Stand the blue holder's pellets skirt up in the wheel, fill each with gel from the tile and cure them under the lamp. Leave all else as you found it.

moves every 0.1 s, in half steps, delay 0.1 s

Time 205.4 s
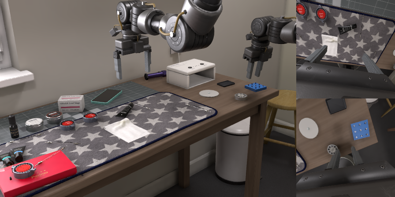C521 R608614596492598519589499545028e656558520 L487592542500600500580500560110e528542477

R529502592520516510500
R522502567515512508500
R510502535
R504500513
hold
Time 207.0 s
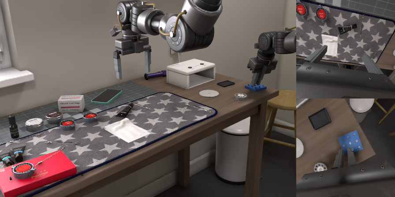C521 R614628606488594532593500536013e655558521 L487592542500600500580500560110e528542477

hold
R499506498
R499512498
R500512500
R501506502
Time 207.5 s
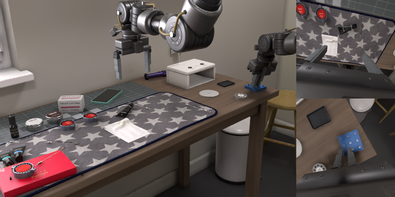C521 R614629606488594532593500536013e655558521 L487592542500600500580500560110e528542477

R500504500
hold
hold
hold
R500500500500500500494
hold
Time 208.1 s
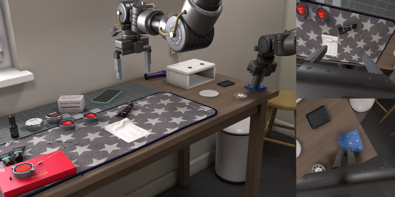C521 R614630606488594532593500536013e655558521 L487592542500600500580500560110e528542477

hold
R500500500500500500497
hold
hold
R500500500500500500508
hold
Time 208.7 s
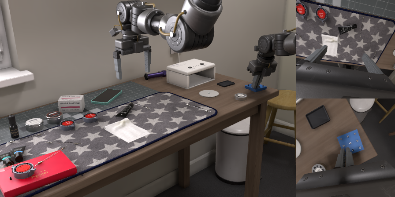C521 R614630606488594532593500536004e655558521 L487592542500600500580500560110e528542477

R500492500
R499480498
R491472486
R474474464
R455482440500500500507
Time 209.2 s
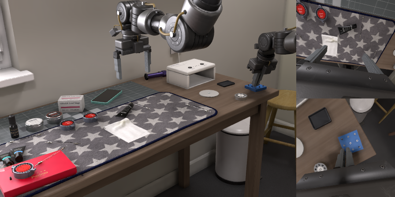C521 R614627605488594532593500536005e655558520 L487592542500600500580500560110e528542477

R441492424
R438498419
R439500421
R449508432
R467518456
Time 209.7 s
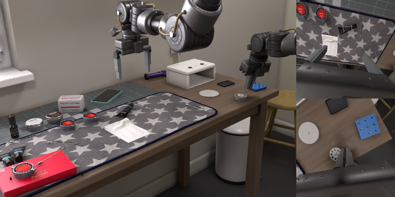C521 R601625588488594532593500536005e656559513 L487592542500600500580500560110e528542477

R482520477
R494512492
hold
hold
hold
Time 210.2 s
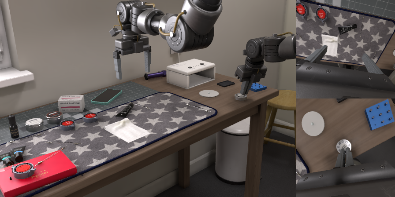C521 R596628582488594532593500536005e655559511 L487592542500600500580500560110e528542477

R500504500
R500510500
R500512500
R500508500
hold
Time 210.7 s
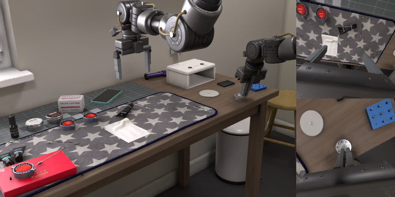C521 R596629582488594532593500536005e654559511 L487592542500600500580500560110e528542477

R499502498500500500510
R499500498500500500508
hold
hold
hold
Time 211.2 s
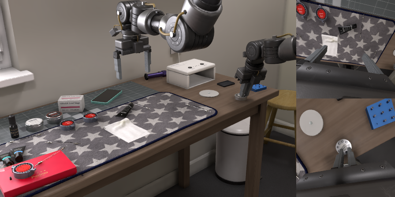C521 R596630582488594532593500536013e654559511 L487592542500600500580500560110e528542477

hold
R501498502
R502486504
R505474511500502500500
R519476535500504500500
R535488563500506500500
R546496585500508500500
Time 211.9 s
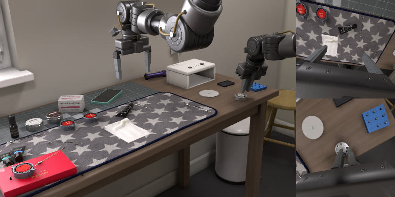C521 R598626586488594532594500534013e655559512 L487592542500600500580500560110e528542477

R548500590500508500500
R549498592500508500500
R547502584500506500500
R535506563500506500500
R522514540
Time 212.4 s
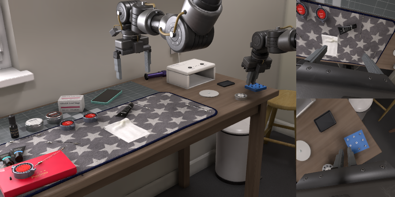C521 R610626607490594532596500529013e653558522 L487592542500600500580500560110e528542477

R510510520
R504504507
hold
hold
hold
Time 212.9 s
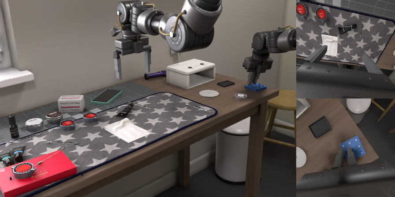C521 R612628611491594533596500528013e652557526 L487592542500600500580500560110e528542477

R500506500
R500512500
R500512500
R500508500
R500504500
hold
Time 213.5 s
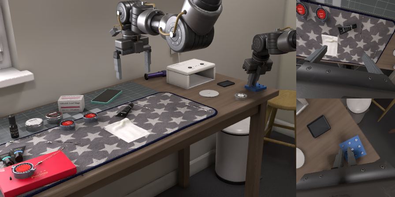C521 R612630611491594533596500528013e651557527 L487592542500600500580500560110e528542477

hold
R500500500500500500494
hold
hold
hold
R500500500500500500497
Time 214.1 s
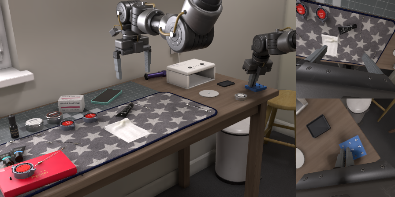C521 R612630611491594533596500528005e651557527 L487592542500600500580500560110e528542477

hold
R500498500
R500486500500500500507
R499474494
R487472473
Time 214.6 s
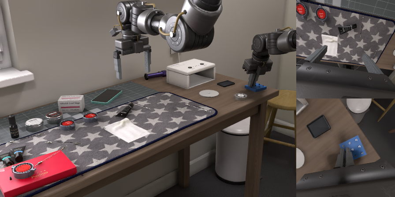C521 R612629611491594533596500528004e651557526 L487592542500600500580500560110e528542477

R474478446
R461488424
R455494413
R452500410
R455504417
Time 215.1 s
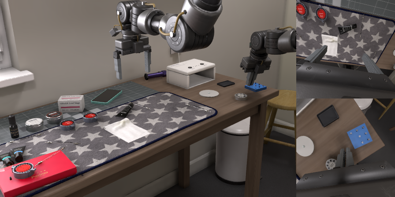C521 R605625598491594533596500527005e654558518 L487592542500600500580500560110e528542477

R468514438
R480520463
R493516486
R497508495
hold
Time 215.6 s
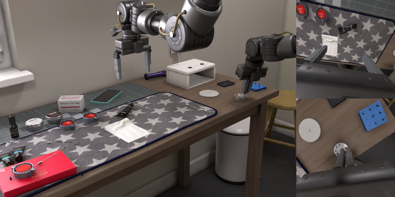C521 R598628584491594533596500527005e654559513 L487592542500600500580500560110e528542477

hold
hold
R501506502
R501510502
R501510502
R500506500
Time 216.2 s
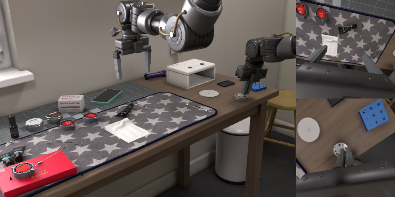C521 R598629585491594533596500528005e654559513 L487592542500600500580500560110e528542477

R500504500
R500502500500500500510
R500500500500500500508
hold
hold
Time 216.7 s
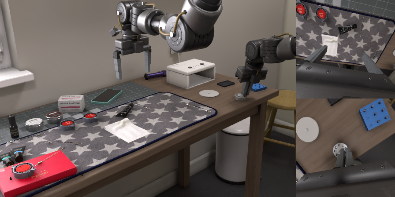C521 R598630585491594533596500527010e653559513 L487592542500600500580500560110e528542477

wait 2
R500498500
R501486502
R504476509
R514476538500498500500
R525488570500494500500
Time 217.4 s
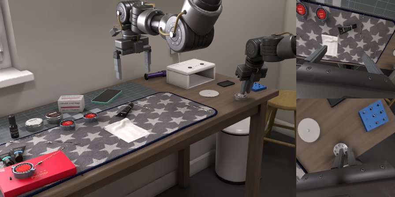C521 R598627585491594533596500528013e654559513 L487592542500600500580500560110e528542477

R531496592500492500500
R535498599500492500500
R533498595500492500500
R532500589500492500500
R523508566
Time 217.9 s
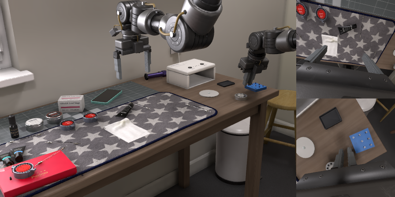C521 R605626606489594532594500533013e651557524 L487592542500600500580500560110e528542477

R517512543
R507512519
hold
R500500500
hold
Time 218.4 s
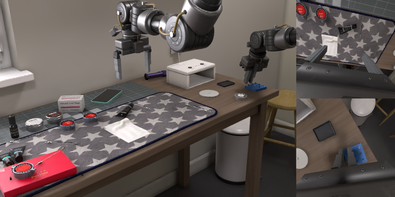C521 R609628616488594532594500535013e650556531 L487592542500600500580500560110e528542477

hold
R502506499500498500500
R500512500
R500512500
R500508500
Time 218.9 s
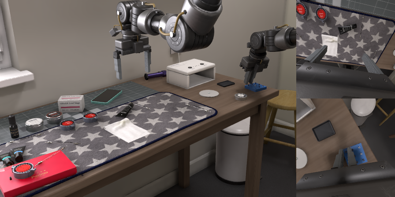C521 R609629616488594532593500536013e650556532 L487592542500600500580500560110e528542477

hold
hold
R500500500
R500500500500500500493
hold
hold
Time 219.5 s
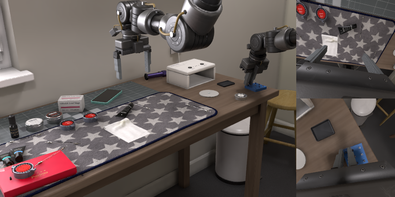C521 R609630616488594532593500536013e649555532 L487592542500600500580500560110e528542477

hold
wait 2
R500492500
R499480498
R494472483
R483474457
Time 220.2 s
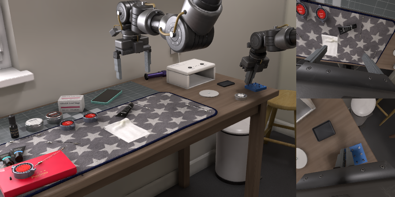C521 R609628616488594532593500536005e650556531 L487592542500600500580500560110e528542477

R470484430
R463492411
R461498406
R461500406
R469508422
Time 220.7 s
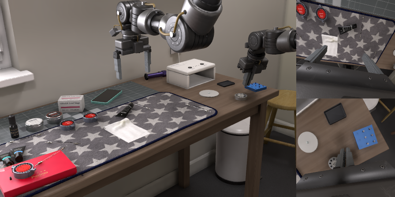C521 R601625597488594532593500536005e653558520 L487592542500600500580500560110e528542477

R479518448
R490522474
hold
hold
hold
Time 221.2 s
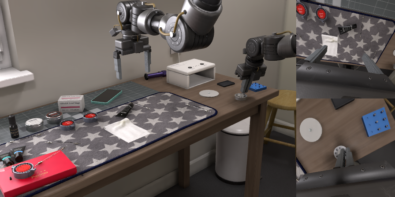C521 R597628587488594532593500536005e654559514 L487592542500600500580500560110e528542477

hold
R500504500
R500510500
R500510500
R501508502
hold
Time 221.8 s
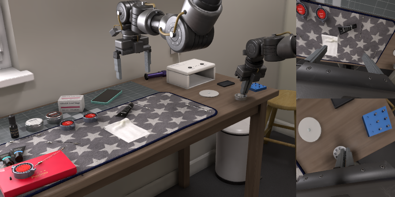C521 R597629588488594532593500536005e654559514 L487592542500600500580500560110e528542477

R500502500500500500508
hold
hold
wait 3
R502498499
R503486501
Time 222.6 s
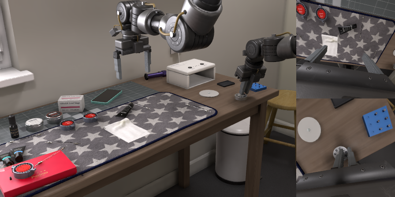C521 R597630588488594532593500536013e653559514 L487592542500600500580500560110e528542477

R507476505
R526478525500498500500
R547488546500494500500
R564496562500492500500
R568498567500492500500
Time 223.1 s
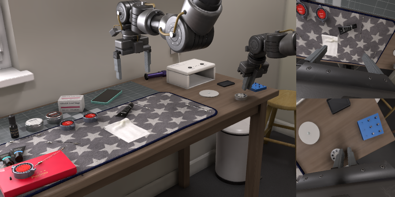C521 R602626592487594532593500538013e656559515 L487592542500600500580500560110e528542477

R568500567500492500500
R565500564501492502500
R550506547
R532514529500498500500
R512512512
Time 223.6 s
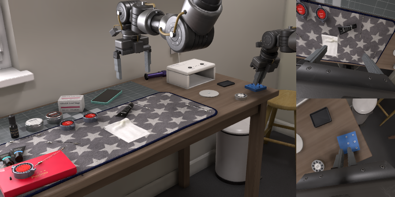C521 R618626607485594531590500543013e657558521 L487592542500600500580500560110e528542477

hold
hold
hold
R500500500
hold
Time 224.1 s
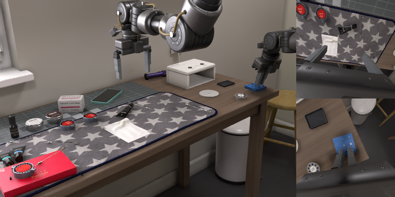C521 R619628609485594531590500543013e657558522 L487592542500600500580500560110e528542477

R500506500
R500510500
R500512500
R500508500
hold
hold
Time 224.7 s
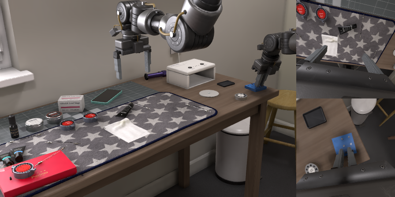C521 R619630609485594531590500543013e657558523 L487592542500600500580500560110e528542477

R500500500500500500494
hold
hold
R500500500500500500497
hold
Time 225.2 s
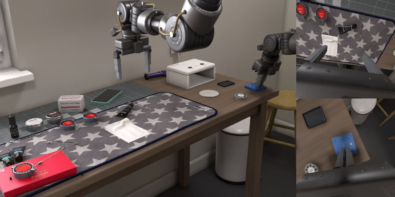C521 R619630609485594531590500543005e657558523 L487592542500600500580500560110e528542477

hold
R500500500500500500507
hold
R500498500
R499486498
R496474495
R474472479
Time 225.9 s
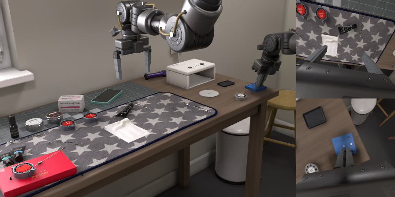C521 R619629609485594531590500543005e657558523 L487592542500600500580500560110e528542477

R452478461
R431488445
R423494438
R419500435
R424502439
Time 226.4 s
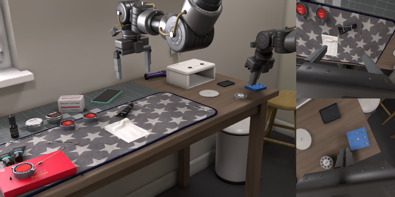C521 R607625599485594531590500543005e656559518 L487592542500600500580500560110e528542477

R442512455
R465520475
R486518489
hold
hold
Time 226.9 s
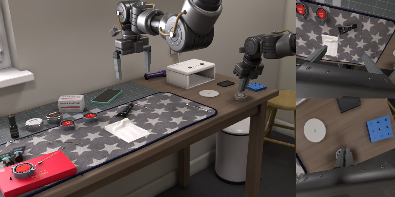C521 R595628590485594531590500543005e653559516 L487592542500600500580500560110e528542477

hold
hold
R500506500
R500510500
R500510500
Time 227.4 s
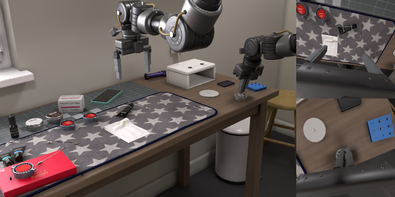C521 R595629590485594531590500543005e653559516 L487592542500600500580500560110e528542477

R501506502
hold
R500502500500500500510
R500500500500500500508
hold
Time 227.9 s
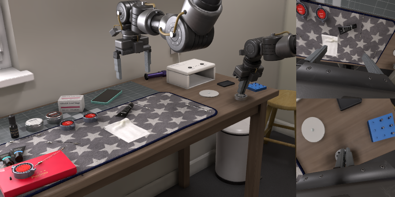C521 R595630590485594531590500543009e652558516 L487592542500600500580500560110e528542477

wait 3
R502498499
R503486501500498500500
R508476507500496500500
R526476530500490500500
R547488551500484500500
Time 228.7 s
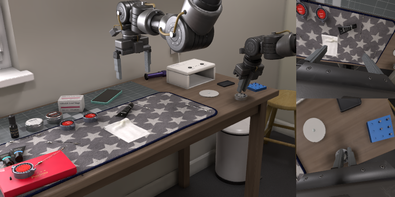C521 R595627590485594531590500544013e653559516 L487592542500600500580500560110e528542477

R561496570500478500500
R565500573500476500500
R565500575500476500500
R563500570500478500500
R545506551500484500500
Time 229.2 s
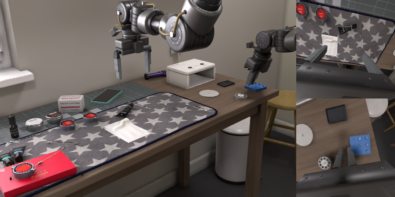C521 R609626606480594527581500559013e655558523 L487592542500600500580500560110e528542477

R529512532500490500500
R511512514
hold
R500500500
hold
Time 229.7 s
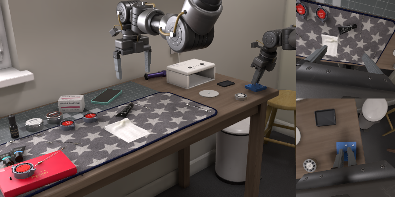C521 R616628613478594526576500566013e656557530 L487592542500600500580500560110e528542477

hold
R500506500
R500512500
R500512500
R500508500
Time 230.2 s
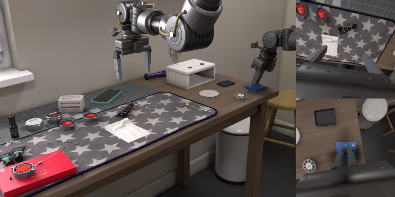C521 R616629613478594526576500565013e656557530 L487592542500600500580500560110e528542477

hold
hold
R500500500
R500500500500500500493
hold
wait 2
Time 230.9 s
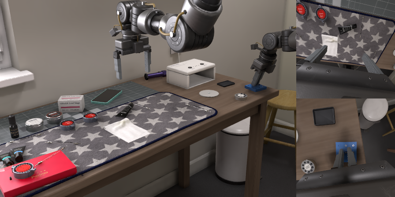C521 R616630613478594526576500565006e656556531 L487592542500600500580500560110e528542477

hold
hold
R500492500
R499478498
R486470485
R463476460
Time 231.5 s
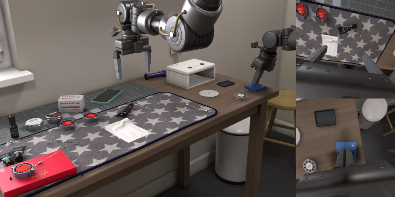C521 R616627613478594526576500565005e656557530 L487592542500600500580500560110e528542477

R438486437
R424494426
R419498421
R419500421
R434506434
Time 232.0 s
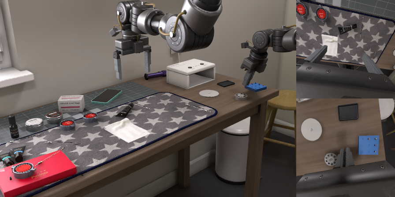C521 R600625598478594526576500565005e655558521 L487592542500600500580500560110e528542477

R457516457
R478520477
R491514491
hold
R500500500
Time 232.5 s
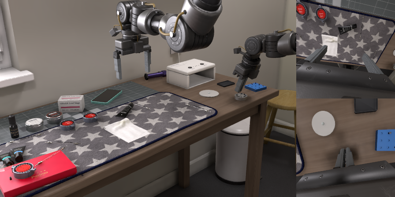C521 R592628589478594526576500565005e653558518 L487592542500600500580500560110e528542477

hold
R500500500
R500506500
R498510501
R498510501
R500506500
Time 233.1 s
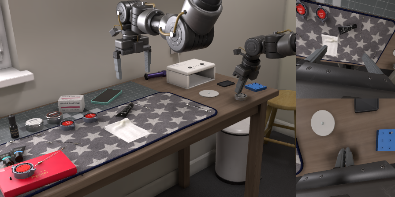C521 R592629590478594526576500565005e653558518 L487592542500600500580500560110e528542477

hold
R502502499500500500510
R500500500500500500508
hold
hold
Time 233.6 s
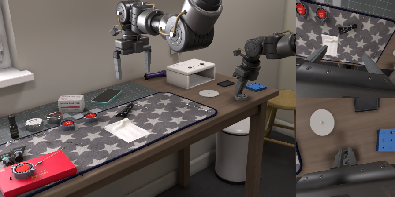C521 R592630589478594526576500565014e653558518 L487592542500600500580500560110e528542477

R500500500
hold
R500498500
R504484505500502500500
R510472511500508500500
R522476527500520500500
R531490541500532500500
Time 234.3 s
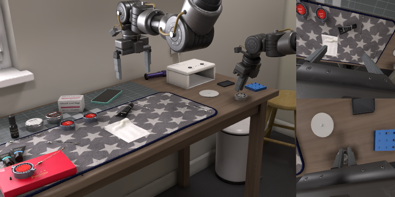C521 R593626591478594526578500563013e653558518 L487592542500600500580500560110e528542477

R538498550500540500500
R539500552500540500500
R541500551500540500500
R542500553502540499500
R542500551502542499500
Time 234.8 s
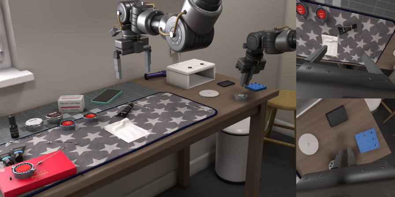C521 R602626603488594532594501535013e652558522 L487592542500600500580500560110e528542477

R542500551500540500500
R541498551500540500500
R540500550500538500500
R532506542500534500500
R524514531500526500500
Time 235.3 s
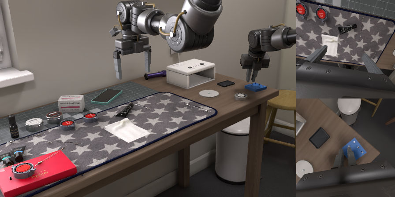C521 R612626615499594534600501502013e649556530 L487592542500600500580500560110e528542477

R515512517
hold
hold
hold
R499506498
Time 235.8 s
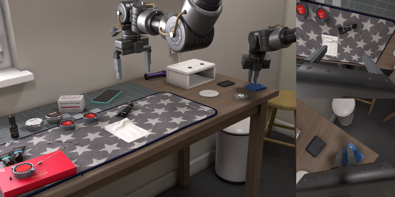C521 R615628618502594534600501493013e647555534 L487592542500600500580500560110e528542477

R497512499
R498512501
R498508501500502500500
R500504500
hold
